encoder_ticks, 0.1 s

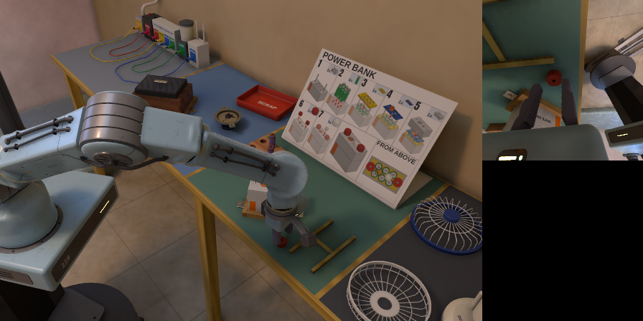R joints 13 57 38 82 -56 64 -132, 658 87 36, 0 0 -100, -51 -86 0, 33. Torso joints 500. Base. Camera 706 -486 725, -18 76 -63, 97 23 0
2194,2693,2478,2978,1410,2777,547,33,500,0,0,2048

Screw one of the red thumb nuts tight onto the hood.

2184,2707,2468,2973,1405,2771,554,33,500,0,0,2048
